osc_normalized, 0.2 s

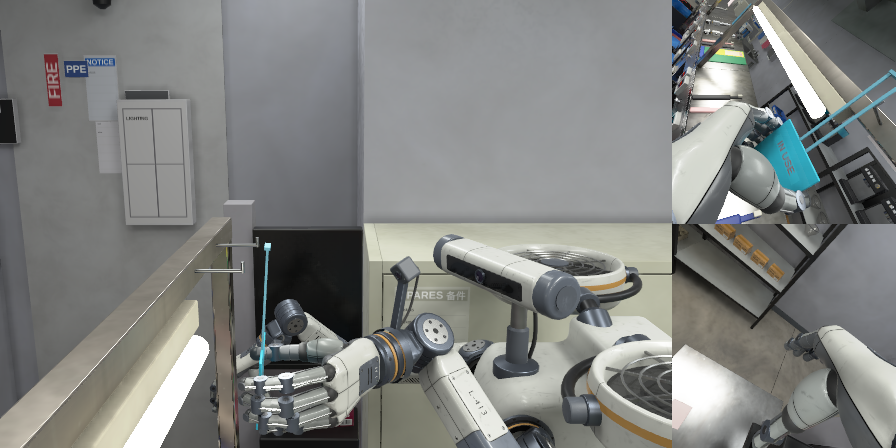R 562 -185 1388, 0 0 -100, 100 0 0, 96, tips 15 -12 123, 21 106 124, 4 106 125, -13 107 122, -28 104 102. L 439 416 1752, 100 2 -1, 2 -100 1, 70, tips 16 -3 125, 21 -89 125, 4 -87 125, -13 -90 121, -28 -89 109. Camera 345 1038 2045, 1 -98 -21, -100 -1 0

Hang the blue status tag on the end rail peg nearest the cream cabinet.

[0.000, 0.000, 0.000, 0.000, 0.000, 0.000, -1.00, 0.000, 0.000, 0.000, 0.000, 0.000, 0.000, 0.000, 0.000, 0.000, 0.000, 0.000, 0.000, 0.000, 0.000, 0.000, -0.039, -0.194, 0.001, 0.000, 0.000, 0.000, -0.15, 0.000, 0.000, 0.000, 0.000, 0.000, 0.000, 0.000, 0.000, 0.000, 0.000, 0.000, 0.000, 0.000, 0.000, 0.000]
